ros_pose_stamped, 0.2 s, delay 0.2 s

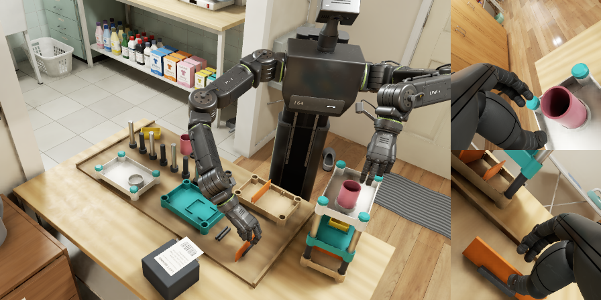R 633 -189 909, 7 14 -99, 43 89 15, 25, tips 13 20 104, 20 59 105, 5 57 105, -9 34 55, -18 33 50. L 607 84 1180, 0 0 -100, -97 26 0, 40, tips 13 -13 104, 20 -65 105, 5 -66 106, -9 -34 56, -18 -33 50. Base. Camera 1388 -206 1796, -79 -7 -61, -13 99 6
right_pose: {position: {x: 0.6326, y: -0.1893, z: 0.9090}, orientation: {x: 0.224, y: 0.972, z: 0.075, w: 0.016}}
right_gripper: {position: 0.0248}
right_thumb: {thumb_x: 0.0129, thumb_y: 0.0205, thumb_z: 0.1042}
right_index: {index_x: 0.0200, index_y: 0.0587, index_z: 0.1048}
right_middle: {middle_x: 0.0052, middle_y: 0.0570, middle_z: 0.1052}
right_ring: {ring_x: -0.0085, ring_y: 0.0338, ring_z: 0.0551}
right_little: {little_x: -0.0181, little_y: 0.0329, little_z: 0.0498}
left_pose: {position: {x: 0.6069, y: 0.0842, z: 1.1803}, orientation: {x: -0.610, y: 0.792, z: -0.001, w: 0.001}}
left_gripper: {position: 0.0397}
left_thumb: {thumb_x: 0.0126, thumb_y: -0.0132, thumb_z: 0.1040}
left_index: {index_x: 0.0203, index_y: -0.0652, index_z: 0.1050}
left_middle: {middle_x: 0.0053, middle_y: -0.0656, middle_z: 0.1057}
left_ring: {ring_x: -0.0086, ring_y: -0.0336, ring_z: 0.0555}
left_little: {little_x: -0.0181, little_y: -0.0330, little_z: 0.0503}
base: {forward: 0.0000, left: 0.0000, turn_left: 0.000}

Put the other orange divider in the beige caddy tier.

right_pose: {position: {x: 0.6327, y: -0.1895, z: 0.8768}, orientation: {x: 0.223, y: 0.971, z: 0.078, w: 0.019}}
right_gripper: {position: 0.0136}
right_thumb: {thumb_x: 0.0129, thumb_y: 0.0259, thumb_z: 0.1042}
right_index: {index_x: 0.0200, index_y: 0.0545, index_z: 0.1048}
right_middle: {middle_x: 0.0052, middle_y: 0.0490, middle_z: 0.1052}
right_ring: {ring_x: -0.0086, ring_y: 0.0342, ring_z: 0.0549}
right_little: {little_x: -0.0174, little_y: 0.0330, little_z: 0.0491}
left_pose: {position: {x: 0.6068, y: 0.0841, z: 1.1804}, orientation: {x: -0.610, y: 0.792, z: -0.001, w: 0.001}}
left_thumb: {thumb_x: 0.0127, thumb_y: -0.0126, thumb_z: 0.1039}
left_index: {index_x: 0.0205, index_y: -0.0657, index_z: 0.1050}
left_middle: {middle_x: 0.0052, middle_y: -0.0652, middle_z: 0.1056}
left_ring: {ring_x: -0.0086, ring_y: -0.0344, ring_z: 0.0549}
left_little: {little_x: -0.0178, little_y: -0.0330, little_z: 0.0504}
